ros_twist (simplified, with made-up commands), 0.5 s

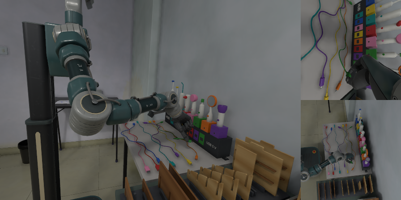R 552 -287 71, 31 -44 -84, 67 73 -13, 4, tips 15 33 124, 16 60 125, 6 44 63, -10 42 57, -22 41 51. Base. Camera 153 -820 355, 35 92 -17, 94 -34 6

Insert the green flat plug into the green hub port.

twist: {linear: {x: 0.039, y: 0.030, z: -0.008}, angular: {x: 0.04, y: -0.10, z: 0.68}}
gripper: {position: 0.000}
thumb: {thumb_x: 0.000, thumb_y: 0.000, thumb_z: 0.000}
index: {index_x: 0.000, index_y: 0.000, index_z: 0.000}
middle: {middle_x: 0.000, middle_y: 0.000, middle_z: 0.000}
ring: {ring_x: 0.000, ring_y: 0.000, ring_z: 0.000}
little: {little_x: 0.000, little_y: 0.000, little_z: 0.000}
cmd_vel: {linear: {x: 0.000, y: 0.000}, angular: {z: 0.000}}
